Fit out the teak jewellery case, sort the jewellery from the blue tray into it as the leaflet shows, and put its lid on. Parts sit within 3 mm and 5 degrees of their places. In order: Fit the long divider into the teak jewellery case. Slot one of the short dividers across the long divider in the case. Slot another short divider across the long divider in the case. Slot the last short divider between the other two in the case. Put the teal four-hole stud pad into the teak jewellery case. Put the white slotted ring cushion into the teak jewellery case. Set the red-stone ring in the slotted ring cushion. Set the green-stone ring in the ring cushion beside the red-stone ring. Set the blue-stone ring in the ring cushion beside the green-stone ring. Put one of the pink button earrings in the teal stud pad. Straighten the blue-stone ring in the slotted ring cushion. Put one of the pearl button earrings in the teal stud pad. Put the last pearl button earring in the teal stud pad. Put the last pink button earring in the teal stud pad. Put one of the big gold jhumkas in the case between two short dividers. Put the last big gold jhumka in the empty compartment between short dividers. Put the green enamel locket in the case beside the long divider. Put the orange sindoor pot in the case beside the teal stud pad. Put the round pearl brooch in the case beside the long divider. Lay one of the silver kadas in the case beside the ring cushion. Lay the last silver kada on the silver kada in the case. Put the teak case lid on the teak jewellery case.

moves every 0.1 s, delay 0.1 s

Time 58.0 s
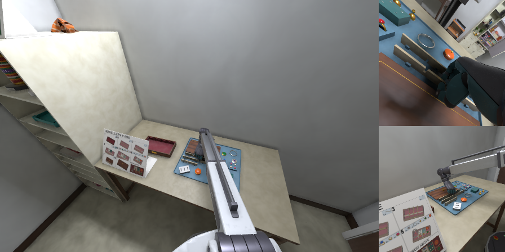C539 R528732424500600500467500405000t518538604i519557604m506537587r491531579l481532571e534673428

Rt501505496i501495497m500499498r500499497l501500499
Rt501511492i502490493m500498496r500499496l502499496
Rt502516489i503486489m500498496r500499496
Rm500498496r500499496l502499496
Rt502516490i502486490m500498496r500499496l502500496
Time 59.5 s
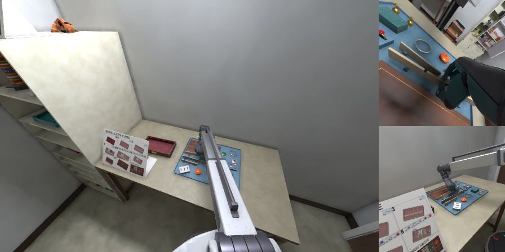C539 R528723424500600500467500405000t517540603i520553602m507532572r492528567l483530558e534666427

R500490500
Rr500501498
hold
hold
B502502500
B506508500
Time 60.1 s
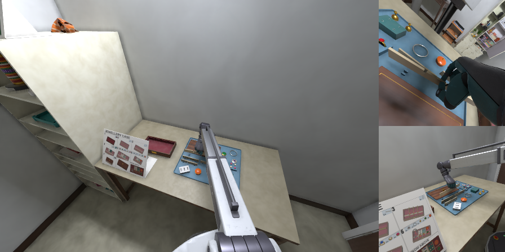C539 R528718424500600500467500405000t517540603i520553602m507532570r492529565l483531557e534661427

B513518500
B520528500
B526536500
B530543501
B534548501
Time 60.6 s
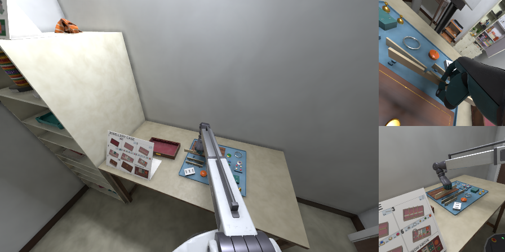C539 R526717421500600500467500406000t517540603i520553602m507532570r492529565l483531557e529661426

B537552500
B538553500
B538553500
B537551500
B533547501
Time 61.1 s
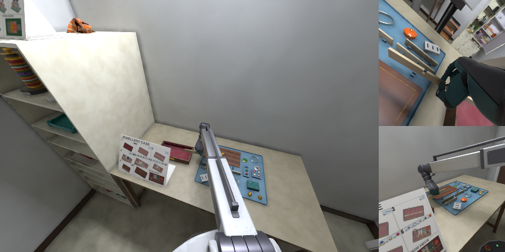C539 R526719421500600500467500406000t517540603i520553602m507532570r492529565l483531557e532663425

B528540501
B524533500
B518525500
B511515500
hold
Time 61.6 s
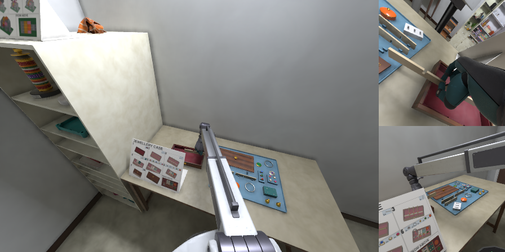C539 R527717426500600500467500406000t517540603i520553602m507532570r492529565l483531557e532660429

hold
hold
hold
hold
hold
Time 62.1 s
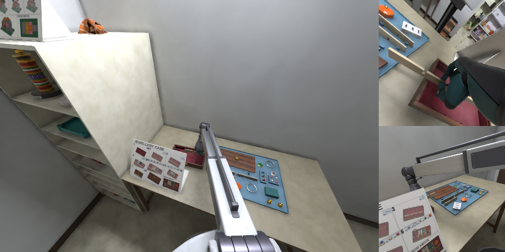C539 R526718424500600500467500405000t517540603i520553602m507532570r492529565l483531557e532662427

hold
R495496500
R487492500501500500500
R476492499502500499500
R467494499503500499500t503517488r500500498
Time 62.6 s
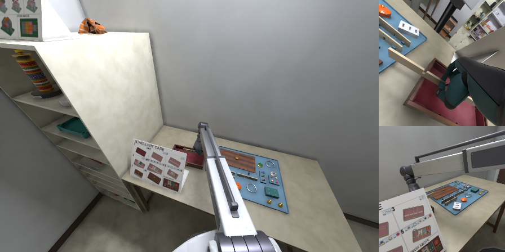C539 R524717423500600500467500405000t517540603i520553602m507532570r492529565l483531557e530660427

R459497499504500499500
R456500499504500499500
R462505499504500499500
R472509499503500500500
R483509499
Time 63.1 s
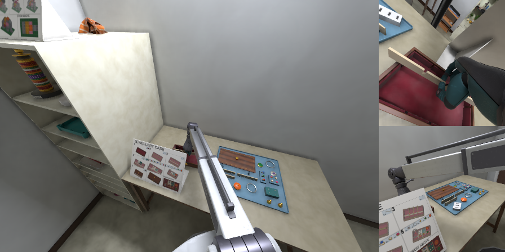C539 R504716423503600507468508406000t517540603i520553602m507532570r492529564l483531556e511658423

R492506500
R498503500
R500501500
hold
hold
hold
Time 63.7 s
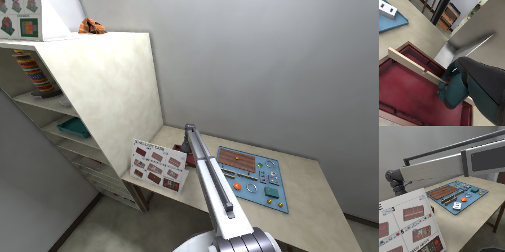C539 R499719423502600508468509406000t517540603i520553602m507532570r492529564l483531556e507660422

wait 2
R501501501500502499500
R501502502499505499500
R501503501
R501504500
R500503501
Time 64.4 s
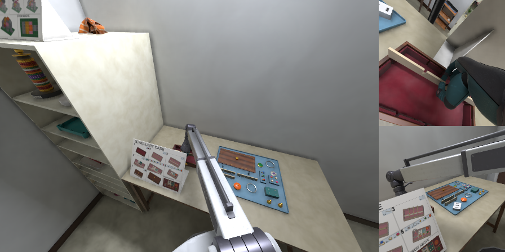C539 R499720423504600507464508407000t517540603i520553602m507532570r492529564l483531556e508661423

R498501501
R499501501500500501500
R500502500500500502500
R501503500
R501503500
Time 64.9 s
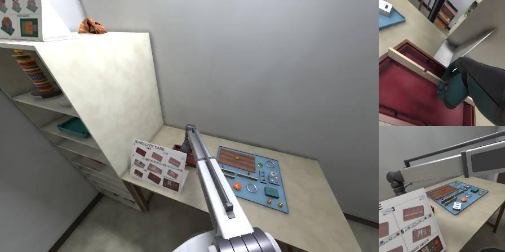C539 R499721423502600507463507407000t518540603i520553602m507532570r492529564l483531556e508662423

hold
hold
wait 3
R501501502t504517488i503487491
R502502503501501500500
R501503500
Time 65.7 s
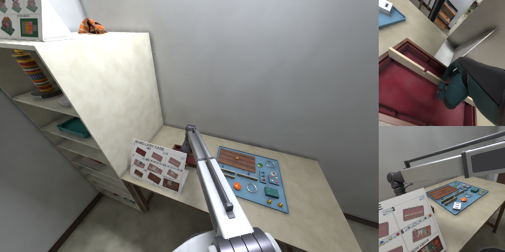C539 R499722423502600507463508407000t518540603i520554602m507532570r492529564l483531556e508663423

R499503496500500500500
R500503499
R501502503
R501502502
R500502499
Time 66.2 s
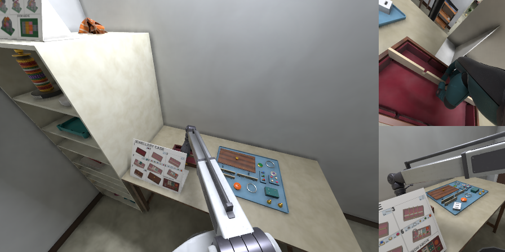C539 R499724423502600508463508407000t518540603i520554603m507532570r492529564l483531556e508665423

R500502500
R500501501
hold
R501500501
hold
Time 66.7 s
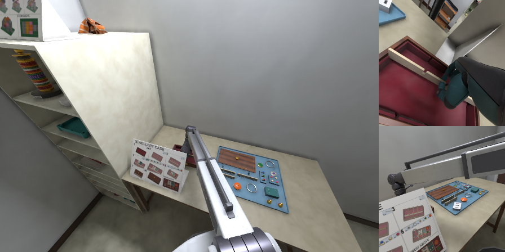C539 R499724423502600508463508407000t518540603i520554603m507532570r492529564l483531556e508665423

hold
hold
hold
R500501500
R500502500
R500504500
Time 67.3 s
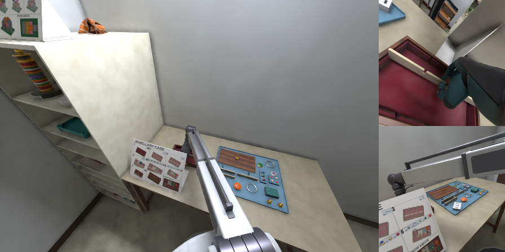C539 R499724423502600508463508407000t518540603i520554603m507532570r492529564l483531556e508665423

R500505500
R500506500
R500506500
R500506501
R500506501
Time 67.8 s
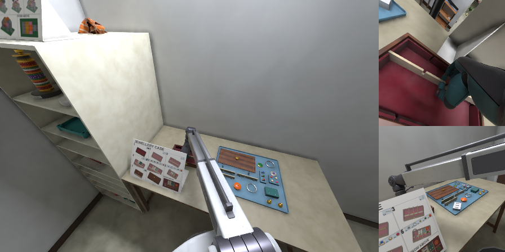C539 R499727423502600508463508407000t518540603i520554603m507532570r492529564l483531556e508668422

R500506501
R500507501
R500510501
R500510501
R500500501t502517490i503487490
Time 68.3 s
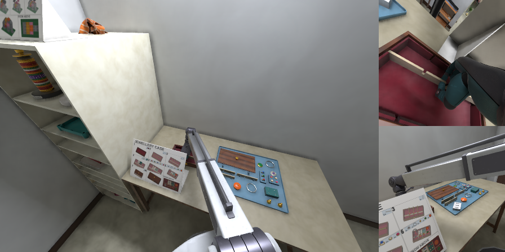C539 R499729423502600508463508407000t518539602i520553601m507532570r492529564l483531556e508669423

hold
hold
hold
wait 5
R500499501
R500498501500500501500
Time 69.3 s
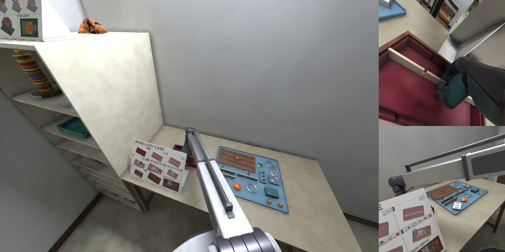C539 R499728423502600508463508407000t518540603i520553602m507532570r492529564l483531556e508669423

R500498500
hold
R501501500
R501504500
R501506501
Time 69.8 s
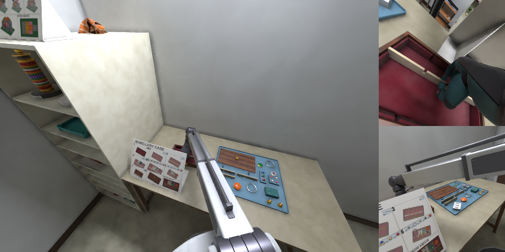C539 R499728423501600508463508407000t518540603i520553602m507532570r492529564l483531556e509668423

R500506501
R500505500
hold
hold
hold
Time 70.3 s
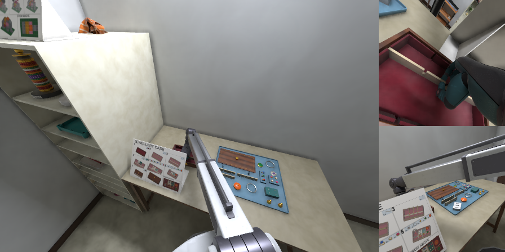C539 R499731423501600508463508407000t518540603i520553602m507532570r492529564l483531556e509671423

Rt501509495i501492495r500500499
Rt500500499i500500499r500500501
Rt500499500i500501500r499500500
Rr500500499
Rt500499500i499500500r500500499
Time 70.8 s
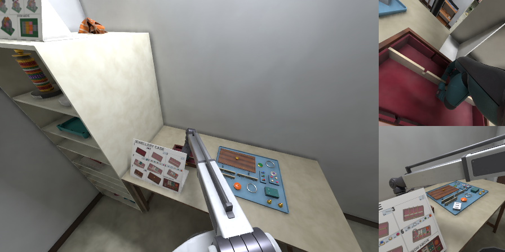C539 R499731423501600508463508407000t518538604i520555603m507532570r492529565l483531557e509671423

Rt500498500i500501500
Rt500495501i499505501m500500501r500500501
Rt500493502i499507502m500501508r500500503l500500502
Rt500496501m499503510r499502509l500500509
Rt500500499i499502501m499504510l500499508
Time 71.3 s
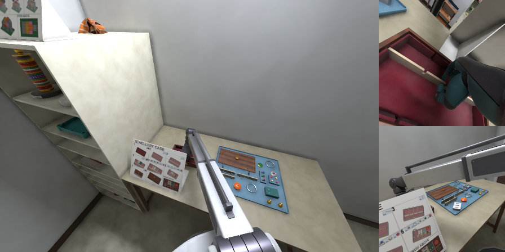C539 R499731423501600508463508407000t518532605i519561604m507532574r492529567l483531558e509671423

Rm499503509r499501506l499501509
Rt500502499m500501503r500501504
Rm500501503r500501503l500502505
Rm500501503r500501503l500501502
Rm500501503l500501502
R501496501t500499500i500501500l500500502
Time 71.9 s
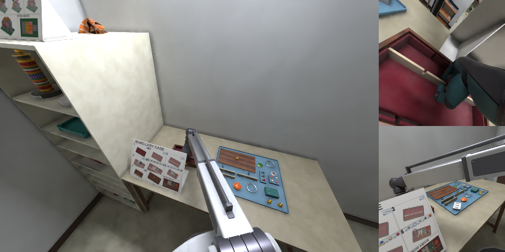C539 R499731423501600508463508407000t518534604i518562605m506536585r492531577l482532569e509671423

R501488501m500500501
R505478498500503500500m500500501
R512469495499509500500
R525473491499517500500
R538486487499526500500
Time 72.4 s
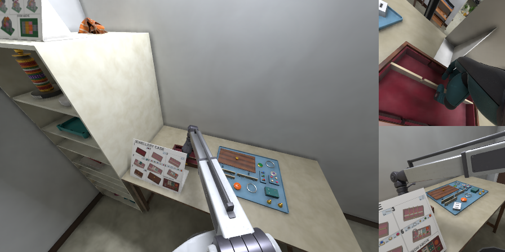C539 R502720421502600507455507411001t518533604i518563605m506536587r492531578l482532570e512663421

R546496483499533501500
R547500482499535501500
R548500482499535501500
R548500482499534501500
R548500482500534500500
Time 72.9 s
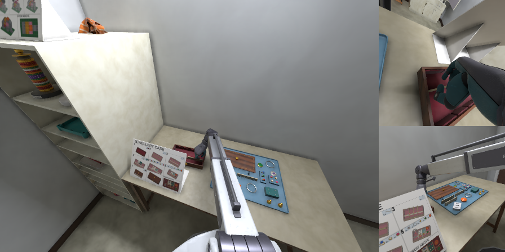C539 R526718412504600503412505454001t518533604i518563605m506536587r492531578l482532570e542660405

R548501482500534500500
R547501482500534501500
R547500482500534501500
R547500483500534500500
R548500482500534500500
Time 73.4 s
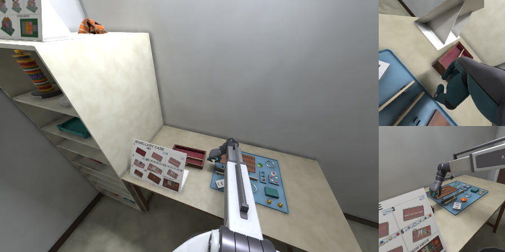C539 R552718402503600500401503516001t518533604i518563605m506536587r492531578l482532570e569660381

R548501482500534500500
R547501482500533500500
R547500483500534500500
R547500483500534500500
R547500482500534499500
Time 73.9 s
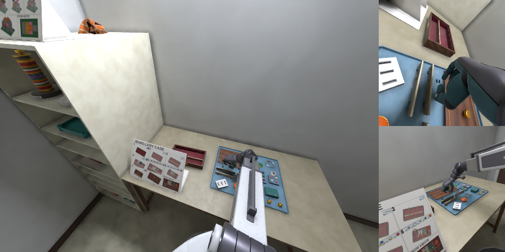C539 R577717395501600498431502572001t518533604i518563605m506536587r492531578l482532570e586658360

R547501482500534499500
R547500483501534499500
R547500483501534499500
R547501483500534499500
R546503483500534499500
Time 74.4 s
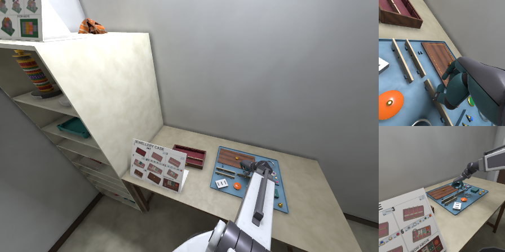C539 R602717384499600499489501599001t518533604i518563605m506536587r492531578l482532570e595657341

R541508485500530498500
R531516489500523498500
R521518494500515499500
R511514497499508499500
R504508499499503498500
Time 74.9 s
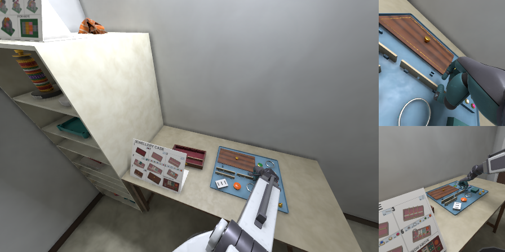C539 R619722378498600501530500595001t518533604i518563605m506536587r492531578l482532570e599662334

hold
hold
R500500501500500500500
hold
hold
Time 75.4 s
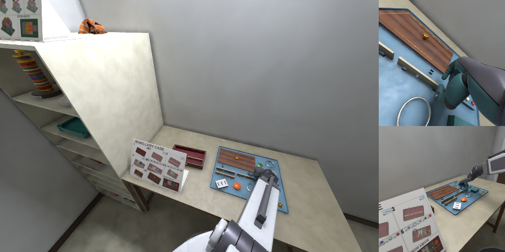C539 R620724377500600500533500594001t518533604i518563605m506536587r492531578l482532570e599663334

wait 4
R499500501
hold
R499500501
hold
hold
R495504503
R491509504499500500500
R491512503
R494513503
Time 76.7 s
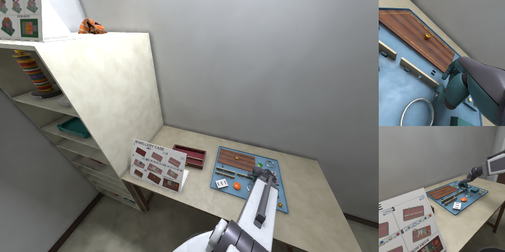C539 R618726378500600500533500594001t518533604i518563605m506536587r492531578l482532570e598665335

R497511502
R498508501
hold
R500501501
hold
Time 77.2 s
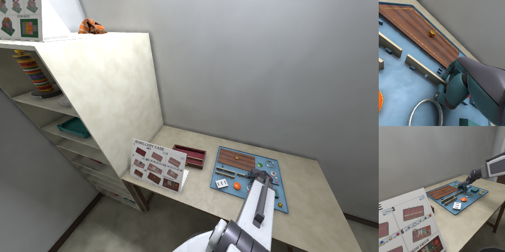C539 R617731379500600499533501594001t518533604i518563605m506536587r492531578l482532570e596669335

hold
Rt500502500i500498500
Rt500505500i501495499
hold
Ri501495499
Ri500495499
Rt500501500
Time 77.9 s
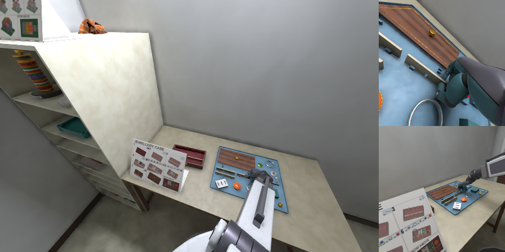C539 R617731379500600499533501594000t518538604i519558604m506536587r492531578l482532570e597669335

Rt500499500i500499500
Rt500505496i501495496m500499498r500499498l501500499
Rt501511492i502489492m500498496r500499496l501499497
Rt502516489i503486489m500498496l502499496
Rm500498496r500499496l502499496
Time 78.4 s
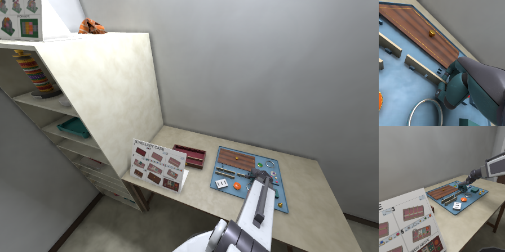C539 R617731379500600499533501594000t518539603i520554602m507535585r492531577l482532569e597669335

Rt502517489i502486489m500498496r500499496l502500496
Ri503486490m500499496r500499496l501499496
Rt502517489m500499496r500499496l501499496
Rm500499496r500499496l501499496
Rm500499496r500499496
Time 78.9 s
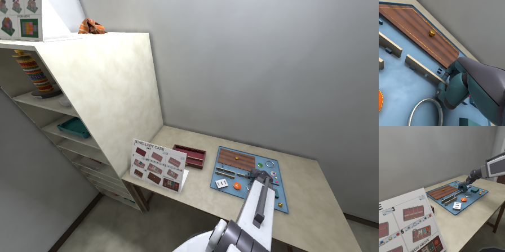C539 R617731379500600499533501594000t518539603i520553602m507533579r492529572l484530562e597669335

R500496501m500499496r500499496
R500491501t502517488m500499496r500499496l500501499
R499481502
R496472504499499500500m500500497r500500496l500501499
R486466510499495500500
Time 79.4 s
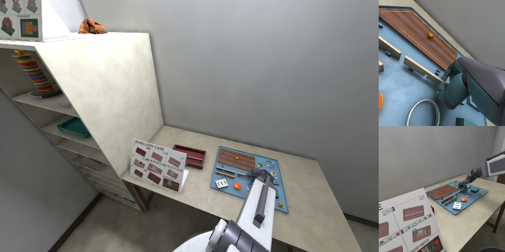C539 R617727379500600499533501594000t517539604i520553602m507531573r492528567l484530559e596665335

R474468517499491500500
R464480525499487501500t503517488m500501498r500500497l500500499
R457493530499484501500
R454499531500483501500
R453501531500483501500
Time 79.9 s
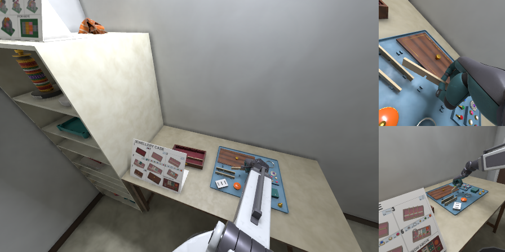C539 R605714387500600497519503598000t517539604i520553602m507532570r492528565l483531557e588654343

R452501531499482501500
R452501530499482501500
R452501529499483501500
R452501529500483501500
R451500528500482500500
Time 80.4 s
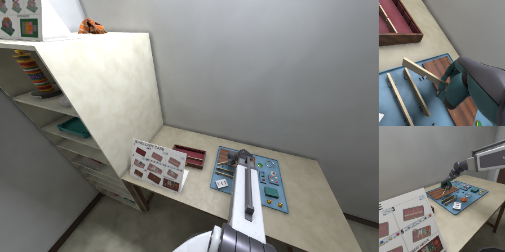C539 R578715402501600495484505599000t517539604i520553602m507533570r492528564l483531556e576656356

R450500527499482500500
R449501526499483501500
R449501525499483501500
R449501523500483501500
R449501523500482500500
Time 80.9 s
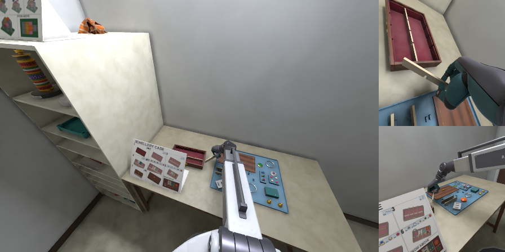C539 R551715416504600494453507588000t517539604i520553602m507533570r492528564l483531556e560656373

R448501522499482500500
R448501521499483501500
R448501519500483501500
R447501518500483500500
R447500518499483500500
